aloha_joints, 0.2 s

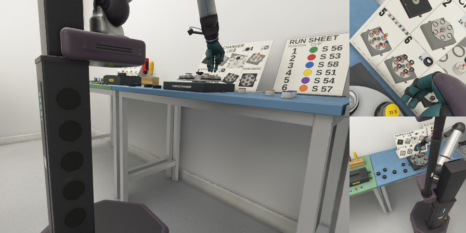R joints 51 47 58 107 115 -19 -157, 574 -3 928, 0 0 -100, 94 35 0, 40, tips 16 19 124, 24 74 126, 6 74 125, -10 42 58, -22 41 52. Torso joints 680. Base. Camera -217 -698 861, 62 77 -17, 78 -62 3
[0.894, 0.818, 1.015, 1.866, 2.000, -0.339, -2.739, 0.42, 0.016, 0.019, 0.124, 0.024, 0.074, 0.126, 0.006, 0.074, 0.125, -0.010, 0.042, 0.058, -0.022, 0.041, 0.052, 0.680, 0.000, 0.000, 0.000]

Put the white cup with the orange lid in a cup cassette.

[1.048, 0.838, 1.076, 1.882, 2.006, -0.369, -2.795, 0.50, 0.015, 0.015, 0.124, 0.024, 0.078, 0.125, 0.006, 0.079, 0.125, -0.010, 0.041, 0.063, -0.021, 0.039, 0.056, 0.680, 0.000, 0.000, 0.000]
